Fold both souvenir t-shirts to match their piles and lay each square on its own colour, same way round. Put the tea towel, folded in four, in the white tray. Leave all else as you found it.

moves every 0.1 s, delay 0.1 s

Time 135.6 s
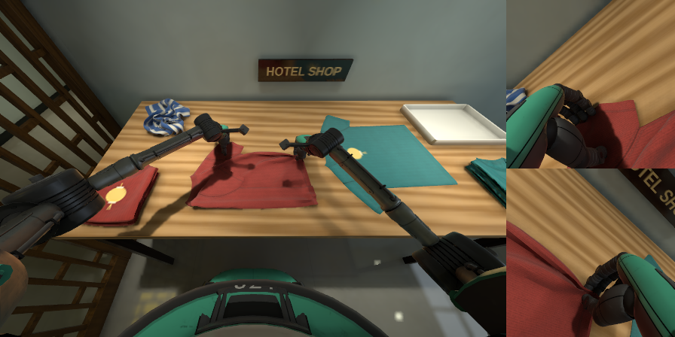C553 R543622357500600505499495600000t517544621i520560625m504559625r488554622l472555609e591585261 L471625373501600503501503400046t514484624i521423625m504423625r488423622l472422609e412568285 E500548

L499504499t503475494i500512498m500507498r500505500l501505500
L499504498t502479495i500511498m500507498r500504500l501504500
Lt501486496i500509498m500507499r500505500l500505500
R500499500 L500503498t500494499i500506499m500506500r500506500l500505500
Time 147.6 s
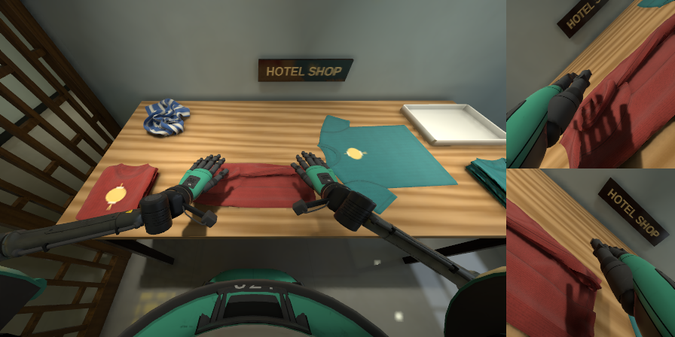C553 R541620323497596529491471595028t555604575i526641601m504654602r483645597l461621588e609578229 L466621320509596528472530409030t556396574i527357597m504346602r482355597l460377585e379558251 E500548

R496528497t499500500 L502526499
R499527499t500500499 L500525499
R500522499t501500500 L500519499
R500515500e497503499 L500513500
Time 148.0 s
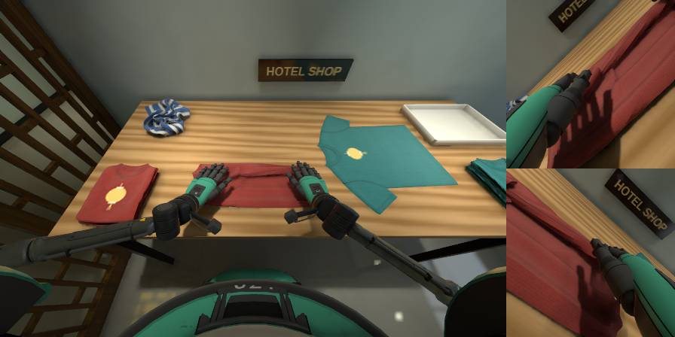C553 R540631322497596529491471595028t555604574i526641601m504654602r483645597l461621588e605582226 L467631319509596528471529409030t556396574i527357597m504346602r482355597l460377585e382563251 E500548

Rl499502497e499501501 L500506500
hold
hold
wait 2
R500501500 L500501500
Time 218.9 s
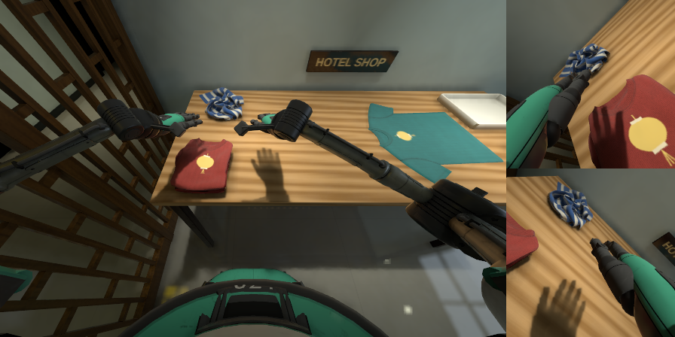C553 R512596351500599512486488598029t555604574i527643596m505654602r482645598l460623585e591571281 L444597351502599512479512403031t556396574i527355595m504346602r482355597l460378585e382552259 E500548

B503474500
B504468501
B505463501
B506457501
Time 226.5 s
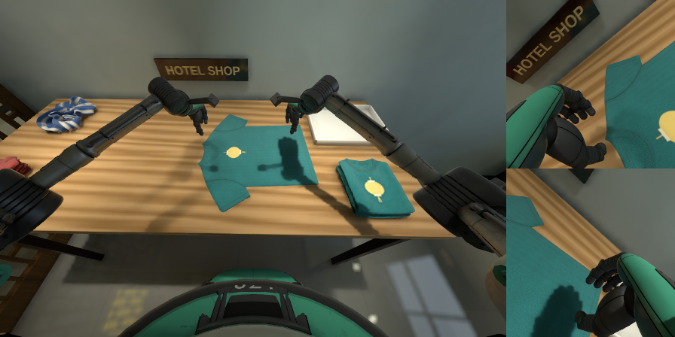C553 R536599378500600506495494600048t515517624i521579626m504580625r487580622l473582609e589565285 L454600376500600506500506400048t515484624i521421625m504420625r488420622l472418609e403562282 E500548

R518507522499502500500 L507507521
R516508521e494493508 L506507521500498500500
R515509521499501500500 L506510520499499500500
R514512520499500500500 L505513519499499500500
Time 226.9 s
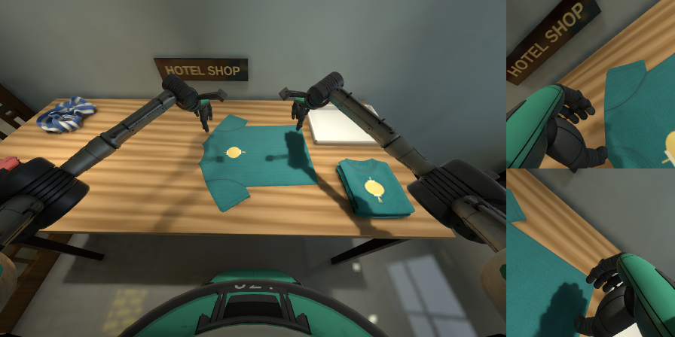C553 R544602388500600504497496600050t515514624i521579626m504579625r487580622l473582609e586562288 L456603385500600504503504400050t515485624i521421625m504420625r488420622l472418609e411562288 E500548

R511516517499500500500 L504518517
R509521514 L503521514500500500500
R507521511500500500500 L503522511499500500500
R505518508 L502518508
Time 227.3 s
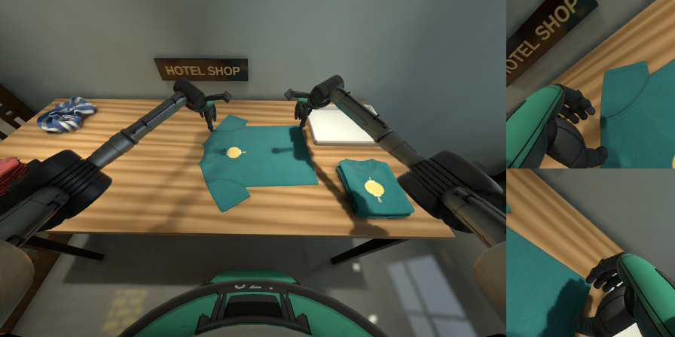C553 R548610395500600502497498600050t515514624i521579626m504579625r487580622l473582609e581562291 L458611392500600502503502400050t515485624i521421625m504420625r488420622l472418609e419563291 E500548

R503512505 L501512505
R501506502
hold
hold
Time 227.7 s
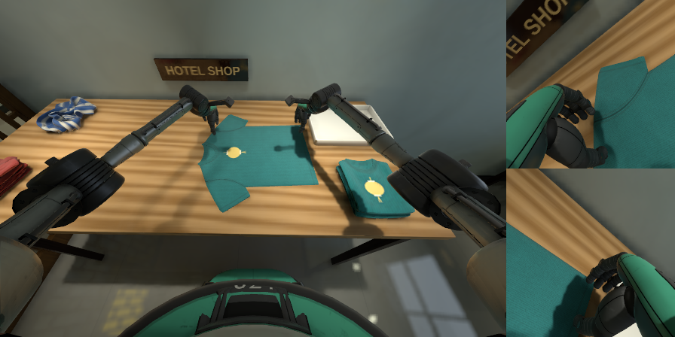C553 R550614397500600502497498600050t515514624i521579626m504579625r487580622l473582609e579563291 L458616394500600501503501400050t515485624i521421625m504420625r488420622l472418609e421563292 E500548

L500500500
L500500500
R500500500 L500501500
R500502500 L500502500
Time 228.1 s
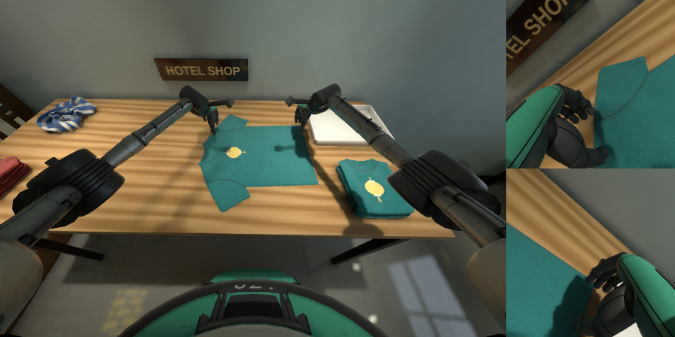C553 R550614397500600502497498600050t515514624i521579626m504579625r487580622l473582609e579563291 L458616394500600502503502400050t515485624i521421625m504420625r488420622l472418609e421563292 E500548

R500504500 L500504500
R500506500 L500505500
R500506500 L500505500500500499500
R499506500 L500505500
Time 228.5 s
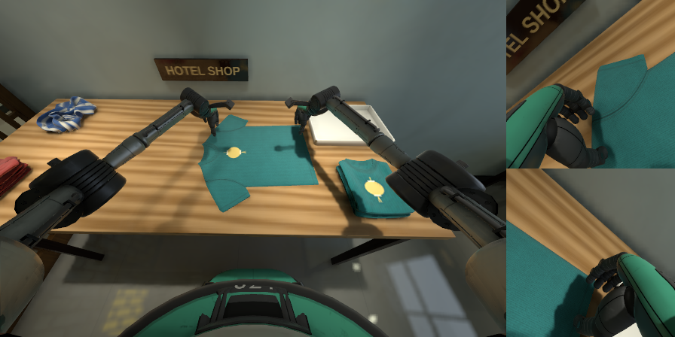C553 R550617397500600502497498600050t515514624i521579626m504579625r487580622l473582609e578563291 L458618394500600502503502400050t515485624i521421625m504420625r488420622l472418609e422564292 E500548

R499505500499500500500 L500505500
R500505500 L500505500
R500505500 L500505500
R500506500 L500505500
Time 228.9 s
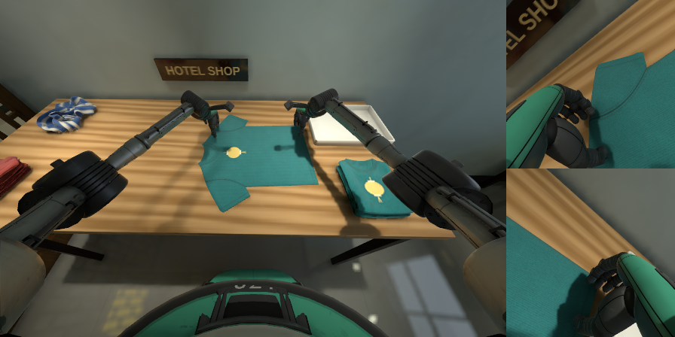C553 R550619397500600501497499600050t515514624i521579626m504579625r487580622l473582609e577564292 L458620394500600502503502400050t515485624i521421625m504420625r488420622l472418609e423565292 E500548

R500506500 L500505499
R500505500 L500506499
R500505500 L500506500e500499501
R500506499 L500505500
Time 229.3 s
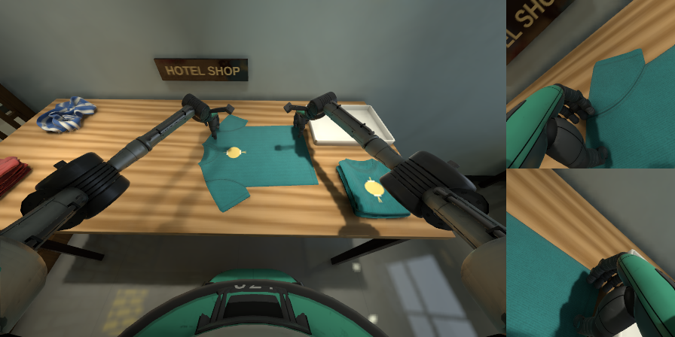C553 R550621397500600501497499600050t515514624i521579626m504579625r487580622l473582609e576564292 L458623394500600501503501400050t515485624i521421625m504420625r488420622l472418609e423565292 E500548

R500506499 L500504500
R499505500 L500505500
R499503500
hold
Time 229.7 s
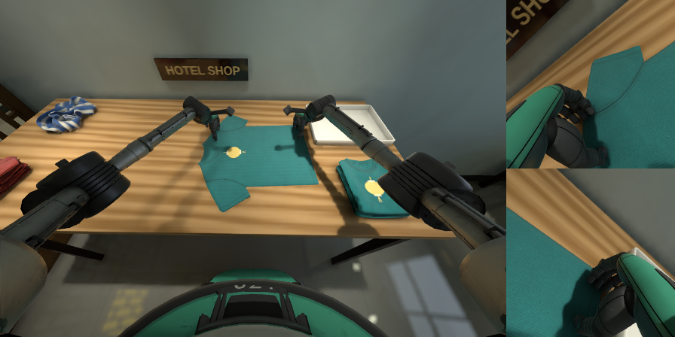C553 R549624397500600501497499600050t515514624i521579626m504579625r487580622l473582609e575565292 L458625394500600501503501400050t515485624i521421625m504420625r488420622l472418609e424565292 E500548

L500500500
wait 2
R500501500 L500501499
R500503500 L500502499
R500504500 L500504500
R500504500 L500505500
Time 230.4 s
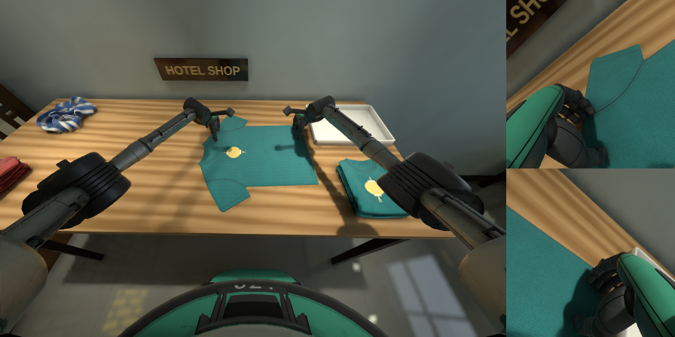C553 R549624397500600501497499600050t515514624i521579626m504579625r487580622l473582609e575565292 L458625394500600502503502400050t515485624i521421625m504420625r488420622l472418609e424565292 E500548

R500505500 L500505500
Rt500501500i500499500m500499500r500499500l500499500 Lt500499500i500501500m500501500r500501500l500501500
R500506500t500507500i500497500r500494500l500494500 Lt501494500i500503500r500506500l500506500
Rt501518498i500491499m500496500 L500506500t501484498i500508499m500504499
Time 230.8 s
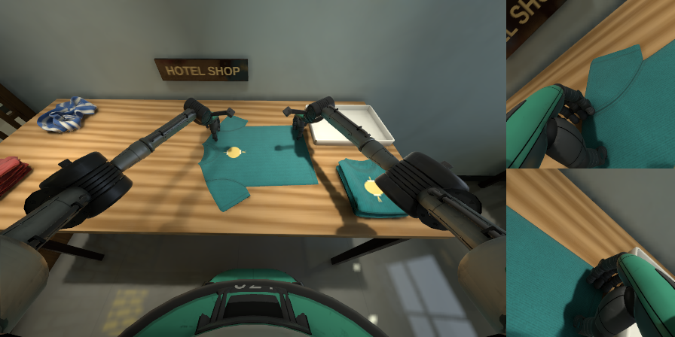C553 R549625398500600502497498600049t515514624i521579626m504579625r487579622l473580609e574565292 L458625395501600502503502400049t515485624i521422625m504421625r488422622l472420609e425565293 E500548

Rt502528495i500486498m500493499r500495500 Lt502474495i500513498m500507499r500505500
R501506500t502525494i500486497m500492498r500495500l500496500 Lt502476495i500513498m500508499r500504500l500503500
R501505500t501513496i500490498m500492499r500493500l500494500 Li500510498m500507499r500505500l500505500
Rt500500501i500496500r500493500l500492500 Lt500498500i500505500m500505500r500507500l500507500
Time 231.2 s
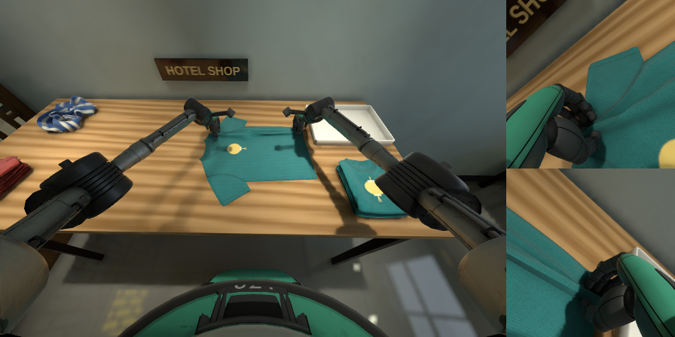C553 R549625398500600502497498600011t517541619i521564623m504570623r487571622l473573609e574565292 L459626395501600502503502400013t517460620i521435623m504429624r488428622l472426609e425565292 E500548

R501505499t499493503i500500501m500498501r500494500l500494500 Lt499505503i500501501r500507500l500507500
Rt499491504r500496500l500495500 L499505499t499508503i500499501m500501501l500505500
Rt499492502i500502501m500499501r500496500l500496500 Lt499507503i500499501m500501501r500504500l500504500
Rt499494502 Lt499506502m500501501
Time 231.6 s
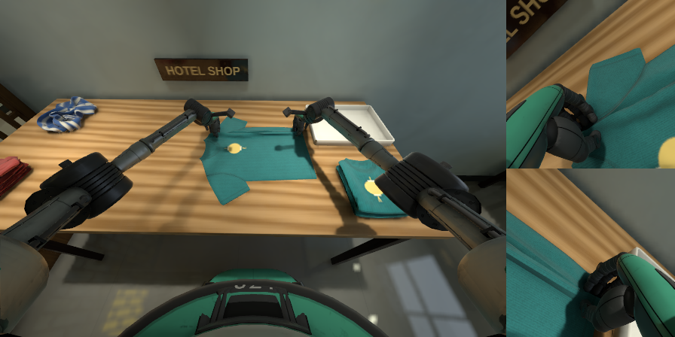C553 R549625398500600502497498600015t516535622i521564624m504567624r487564622l472566609e574565292 L459626395501600503503503400015t516464622i521436624m504432624r488435622l472433609e425565293 E500548

Rt499494501i500502501m500500501r500499500l500501500 Lt500506502i500498501m500500501r500501500l500501500
Rt499491502i500505501m500503501r500505500l500505500 Lt499510502i500495501m500498501r500495500l500495500
Rt499488502i500508501m500505501r500509500l500509500 Lt499513502i500492501m500496501r500491500l500491500
Rt500488502i500508501m500506501r500509500l500508500 Lt499513502i500492501m500495501r500491500l500491500
Rt500488502i500507501m500506501 Lt500513502i500493501m500495501
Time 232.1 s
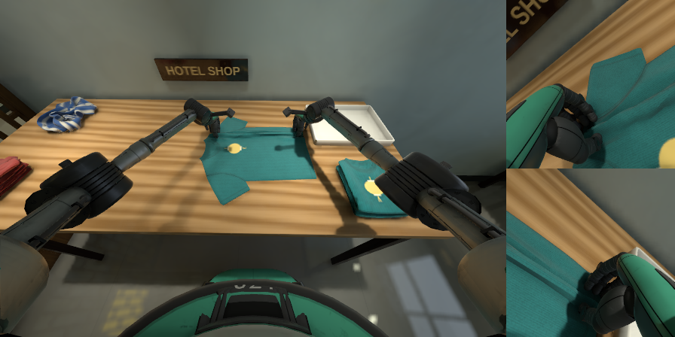C553 R549625398500600502497498600025t515529623i521568624m504569624r487570622l472572609e574565292 L459626395501600503503503400024t515470623i521431625m504431625r488430622l472428609e425565293 E500548

Rt500489501i500505501 Lt500513501m500496500
Rt499490501i500504501m500503501 Lt500513501i501497500m500497500
Rt499494501i500502501r500499500l500499500 Lt500508501i501500500m500499500r500502500l501501500
Rt500501500i501500500m500501500r500495500l500495500 Lt500497500i500503499m500501500r500506500l501506500
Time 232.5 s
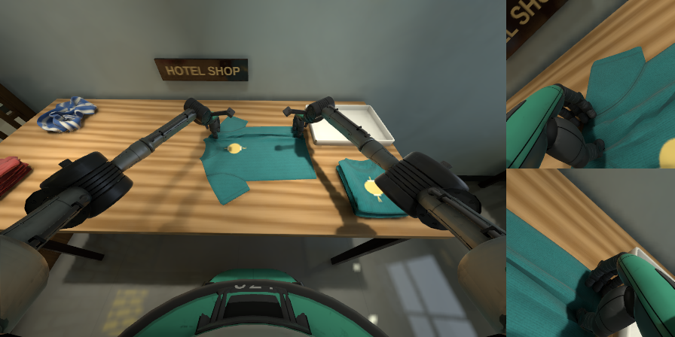C553 R549625398500600502497498600036t515522624i521573625m504573625r487573622l472575609e574565293 L459625395501600502503502400036t515477623i521427625m504426625r488427622l472425609e425565293 E500548

Rt501513498i500494499m500497500 L500506499t501484497i499509498m500505499
Rt502524494i500488497m500494499 Lt502474493i499515497m500508498l500504500
Rt503530490i499484496m500492498 Lt503472491i500514497m500508498
R501506499t502522492i499487497m500492498r500497500l500498500 L499505500i500511498m500506499r500503500l500503500
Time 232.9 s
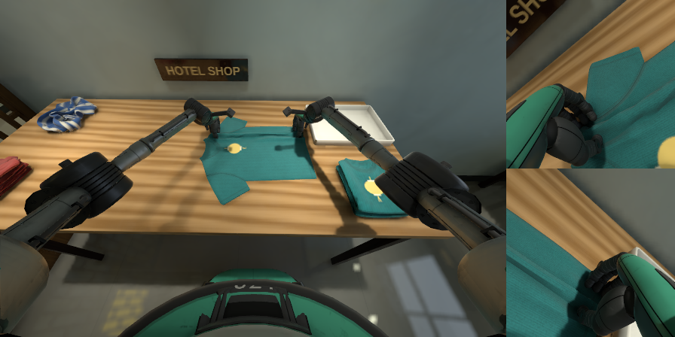C553 R549625398500600502497498600014t516538621i521565624m504569624r487568622l472570609e574565292 L459626395501600502503502400009t517459620i520438623m504433623r488432622l473430609e425565292 E500548

Rt501510497r500495500l500496500 L499505499t500495499i500506499m500504500r500504500l500505500
Rt499499502i500496500m500497501l500495500 Lt499501502i500503500m500502501r500505500l500505500
R501506499t499495503i500497500m500499501r500496500l500496500 Lt499504503i500502500r500504500l500504500
Rt499493503i500498500m500499501r500496500l501496500 Lt499506503i500501500m500500501r500502500l500501500
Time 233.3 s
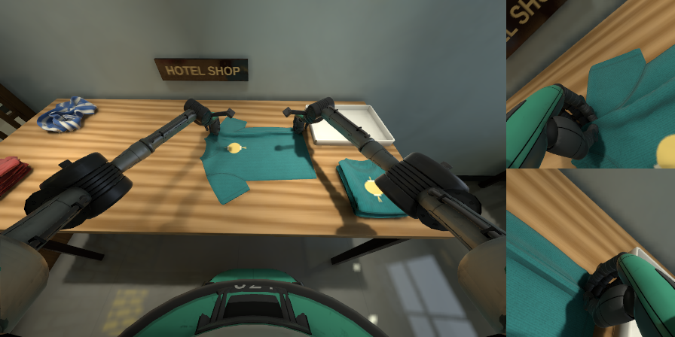C553 R549625398500600502497498600000t517547619i520561624m504563623r487564622l472565609e574565292 L459626395501600503503503400001t517455619i521440624m504437624r488437622l472435609e425565292 E500548

Rt499494503l501497500 L500506499t498515505i500496502m500498502r500498500l500498500
L500507499t499515504m500500502
Rt500498501i500499500r500499500 Lt499511504m500498502r500501500l500501500
R501507499t501507498i500494499m500497500r500499500l500499500 L499507499t500505502i500498501m500499501r500504500l500504500
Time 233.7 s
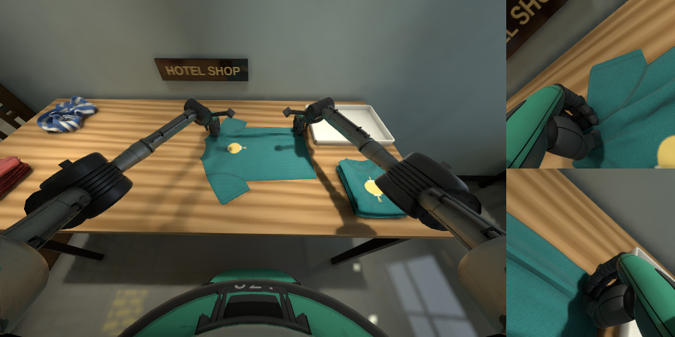C553 R549625398500600502497498600004t516543621i520560624m504562624r487560622l473562609e574565292 L459626395501600503503503400011t515464623i521439625m504437625r488436622l472434609e425565293 E500548

Rt502516493i500489497m500494499 Lt501493498i500504499m500501499r500505500l500505500
Rr500499500l500499500 L499507499t502484494i500510497m500505498r500504500l500504500
Ri500489497m500496499r500498500l500498500 Lt502484494
Rt502517492i500487496m500495499r500498500l500498500 Lt502481491i499511496m500506498
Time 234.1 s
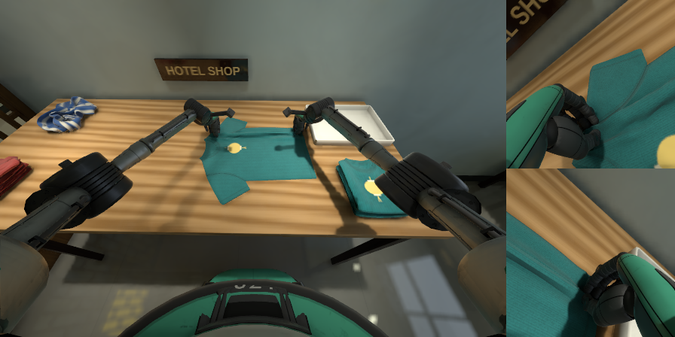C553 R549625398500600502497498600000t517545621i521559624m504559623r487559622l473561609e574565292 L459626395501600502503502400001t516456621i521442624m504439624r488441622l472440609e425565292 E500548

Rt502518491r500498500l500498500 Lt502481491i499512496m500505498
Rt502518491i499486495m500495498r500498500l500498500 Lr500501500l500501500
Rt502518491m501495498r500498500l500498500 L499506500t502481491m500504499
Rr500498500l500498500 Lt502480490i500514495m500505499r500502500l500502500
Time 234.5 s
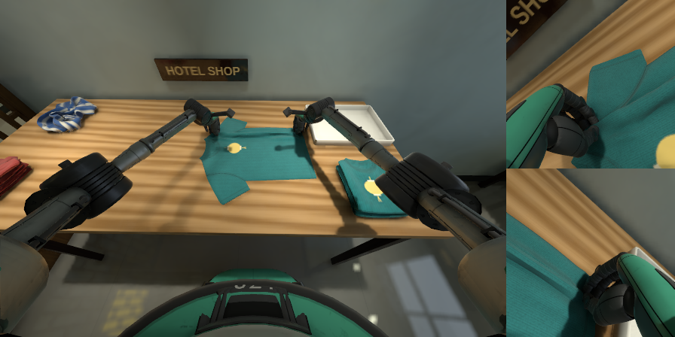C553 R549625398500600503497497600000t516547620i521558624m504557623r487556622l473558609e574565292 L459626395501600503503503400000t516455621i521441624m504442623r488443622l472441609e424565293 E500548

R500507499i499485494 L499507500
Rt503518491r500499500 Lr500502500
Lt502480490i498515495l500501500
Rr500499500 L500506500m501505498
Rm500494498l500499500 Lt502479489
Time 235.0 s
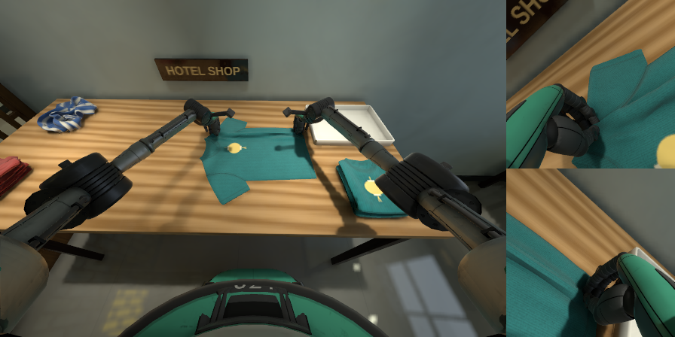C553 R549625398500600502497498600000t516547620i520559625m505557624r487555622l473557609e574565292 L459626395501600503503503400000t516455621i520442625m504443623r488445622l472443609e424565293 E500548

Li500515494r500501500l500501500
Ri500484494 Lt503478489m500505498
Rt503518491
Li499515494
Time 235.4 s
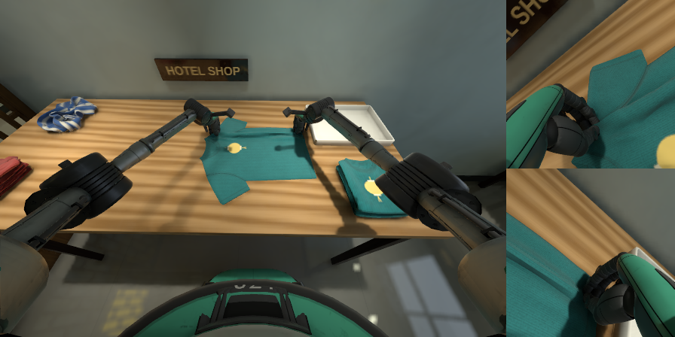C553 R549625398500600502497498600000t516547620i521558625m504557624r487554622l472556609e575565292 L459626395501600503503503400000t517455621i522442625m504444623r488446622l472444609e424565293 E500548

Rr500499500
Ri499484494
hold
R500505500t503518491l500499500 L499505500
R501500500m500494498 L499499500
R501492500 L499491501499500501500
R501480500i500483493m500493497 L498479501499500501500i498516494
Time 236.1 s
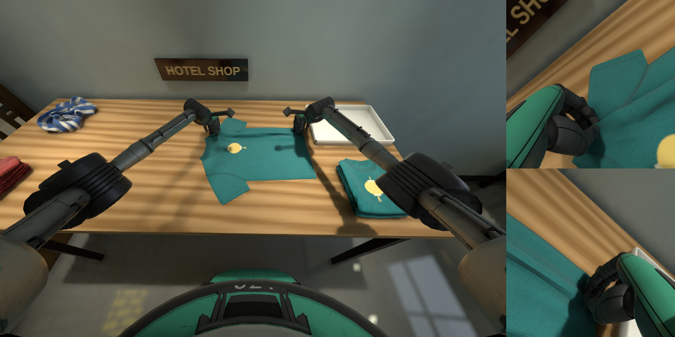C553 R550624397500600502497498600000t515549620i520558625m504557625r487553622l472555609e575565292 L458625394500600502503502400000t517455621i522442625m504444623r488446622l472444609e424565292 E500548

R500470500t503517491r500499500 L498470500r500501500l501501500
R498468499l500499500 L498468500501500500500
R498469500501501500500t502517491 L498469501502501500500t502478489
R498469502503501500500 L497470503503501500500
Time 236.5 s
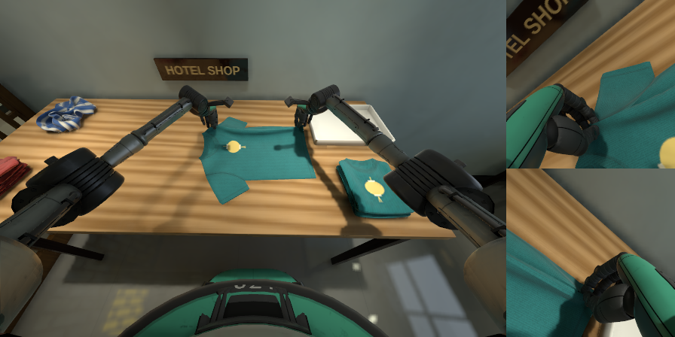C553 R549612397500600502497498600000t517549620i523558625m504554624r487552622l472554609e579562292 L457613395500600503503503400000t516454621i521441625m504445623r488447622l473445609e420562292 E500548

R497470502504501500500 L497469503503501500500i499517493
R497470501504501500500m501495498 L496469503504500500500m501505498
R497470501504501500500 L497469503505501500500
R496470502505500500500t502518491i497483493 L497470504505501500500e491490501
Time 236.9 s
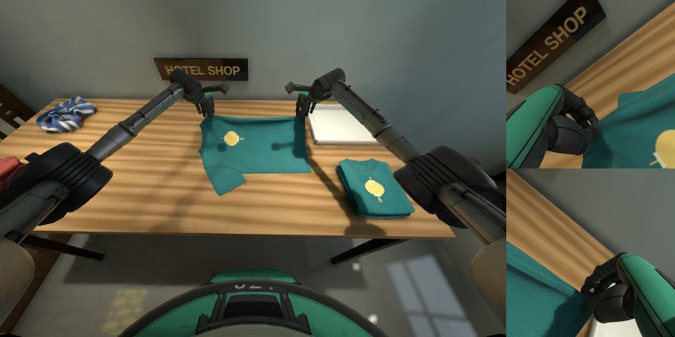C553 R548600398500600508499492600000t517549620i523558625m504554624r487552622l472554609e581560292 L456600396500600508502508400000t516454622i520441625m504445623r488447622l473445609e416559292 E500548

R496470502505500500500e506492501 L496470504505501500500m500505498e492489501
R497470502505501500500r500499500e506491501 L497470504505501500500
R497469502505501500500i498482493m500494497l500499500 L497469504505501500500
R497470502505500500500 L498470504505500500500i500518493l500501500
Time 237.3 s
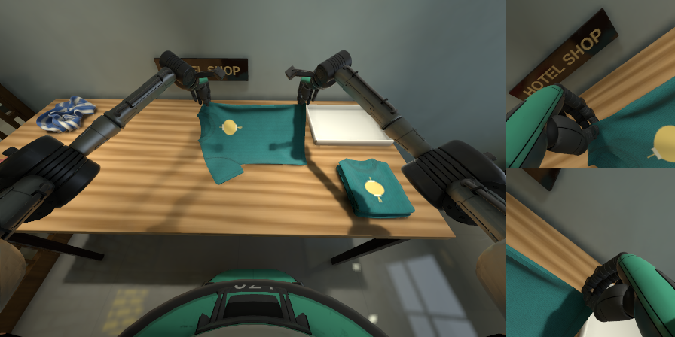C553 R546587399500599515500485599000t516550620i522558626m504554624r487552622l472554609e583557292 L455587398500599516500516401000t516454622i520441625m504445624r488447622l473445609e413555293 E500548

R498470502505500500500 L497470504505500500500
R498470502505501500500t503519490i498481492r500499500 L498469504505500500500
R498470502505501500500 L498469504505501500500t502478489r500501500
R498470503505500500500 L498470503505501500500
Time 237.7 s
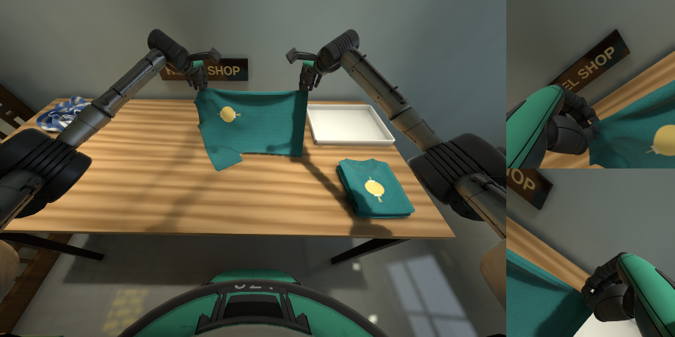C553 R545574400500597522501478597000t515550621i520558626m503554624r487551622l472553609e584554293 L454574400500597523500523403000t517454622i522441626m504445624r488447622l473446609e412551293 E500548

R499469503505500500500 L498470504505500500500
R498469503505500500500 L499470504505500500500t502478488m500505498
R498470503506500500500 L499469504506500500500e498488503
R499470504506500500500 L498469504506501500500
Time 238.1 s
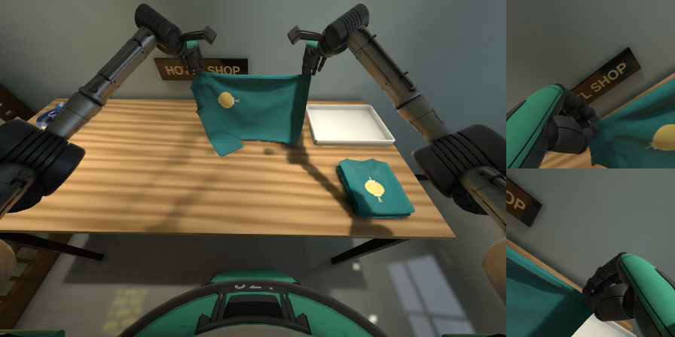C553 R545561402500595530500470595000t515550621i520558626m503554624r487550622l472553609e584550295 L453561402500595530500530405000t517453622i522441626m504446624r488448622l473446609e412547294 E500548

R499470504505501500500 L498470504505501500500
R498469504505501500500 L499470504505500500500
R498470504506500500500e500488503 L499470505506500500500
R499470504506500500500 L499470505506500500500
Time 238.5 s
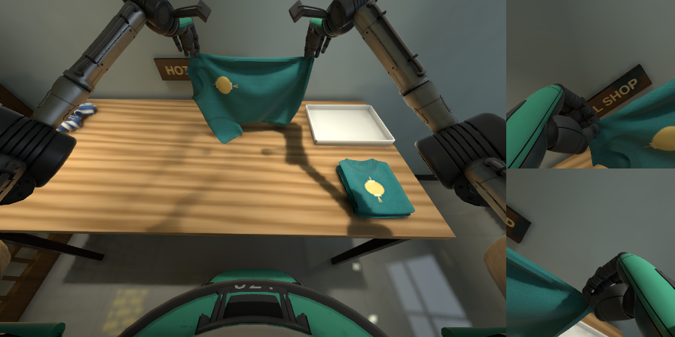C553 R544548404501593537501463593000t515550621i520558626m503554624r487550622l472553609e583546296 L453548405500593538499538407000t517453622i522441626m504446624r488448622l473446609e412543295 E500548

R500470504506500500500 L499469504506500500500
R499470504506500500500 L499470504506500500500
R499471504506500500500 L499472505506500500500
R499477503505500500500 L499478504505500500500
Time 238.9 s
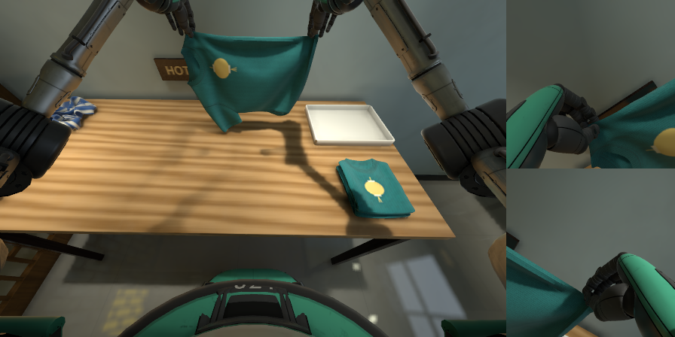C553 R544535407501589545501455589000t515550621i520558626m503554624r487550622l472553609e582541298 L452536407500589546499546411000t517453622i522441626m504446624r488448622l473446609e413539297 E500548

R500484502504501500500 L500484502504500500500
R500492501
hold
R500500500 L500500500
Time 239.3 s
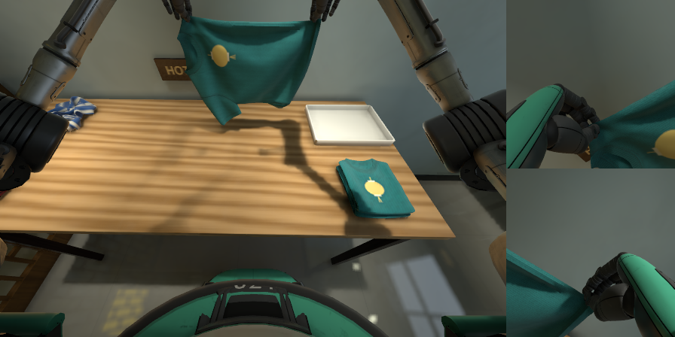C553 R543529408501587549502451587000t515550621i520558626m503554624r487550622l472553609e581540298 L452530408500587549499549413000t517453622i522440626m504446624r488448622l473446609e413538297 E500548

hold
hold
hold
hold
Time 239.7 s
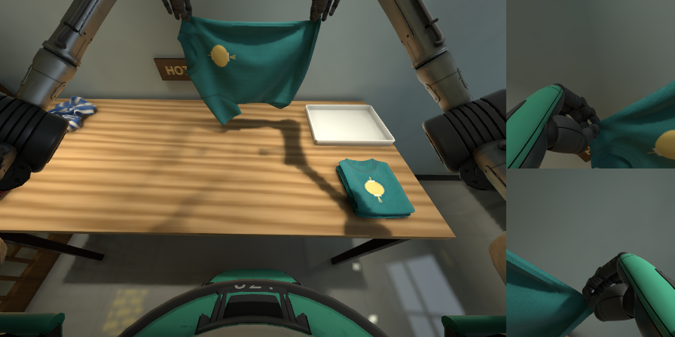C553 R543529408501587549502451587000t515550621i520558626m503554624r487550622l472553609e581540298 L452530408500587550499550413000t517453622i522440626m504446624r488448622l473446609e413538297 E500548

hold
hold
hold
hold
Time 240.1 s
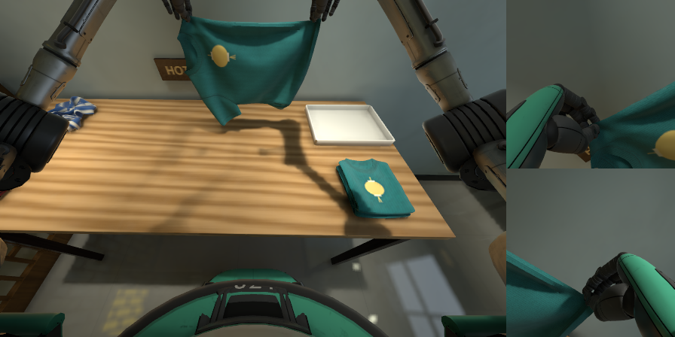C553 R543529408501587549502451587000t515550621i520558626m503554624r487550622l472553609e581540298 L452530408500587550499550413000t517453622i522440626m504446624r488448622l473446609e413538297 E500548

hold
hold
hold
hold
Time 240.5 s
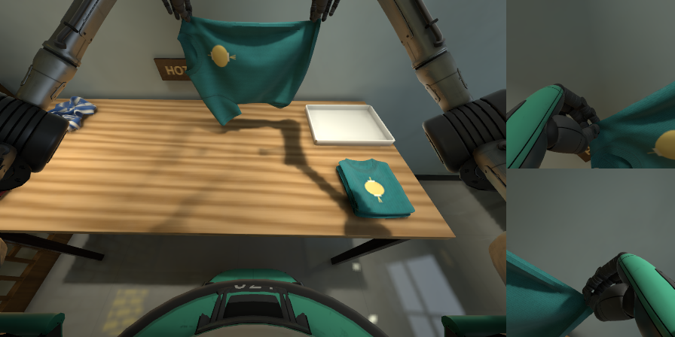C553 R543529408501587549502451587000t515550621i520558626m503554624r487550622l472553609e581540298 L452530408500587549499549413000t517453622i522440626m504446624r488448622l473446609e413538297 E500548

hold
hold
hold
hold
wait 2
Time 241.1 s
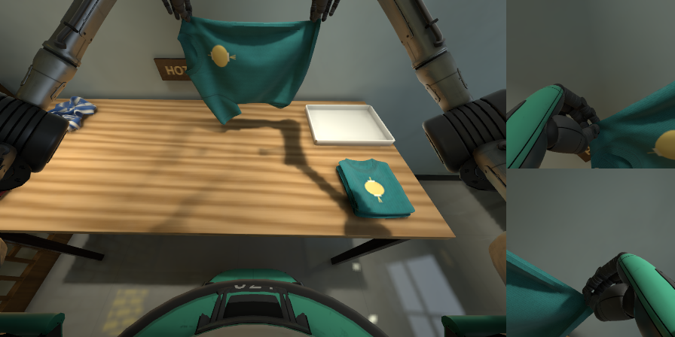C553 R543529408501587549502451587000t515550621i520558626m503554624r487550622l472553609e581540298 L452530408500587549499549413000t517453622i522440626m504446624r488448622l473446609e413538297 E500548

hold
hold
hold
hold
